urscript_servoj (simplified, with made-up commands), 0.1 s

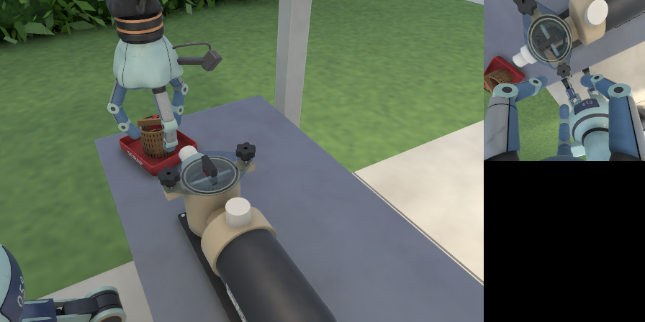R joints 3 -6 122 1 53 143, 331 -18 937, -1 0 -100, -84 -54 1, 60, tips 0 -38 146, 33 18 147, -33 19 146. Torso joints 152. Base. Camera 242 -492 1248, 34 70 -63, 89 -45 -2
servoj([0.0585, -0.1049, 2.1271, 0.0199, 0.9313, 2.4995])
rq_move(148)
set_thumb([0.000, -0.038, 0.146])
set_index([0.033, 0.018, 0.147])
set_middle([-0.033, 0.019, 0.146])
set_torso([0.152])
set_base([0.000, 0.000, 0.0000])

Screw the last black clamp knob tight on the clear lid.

halt
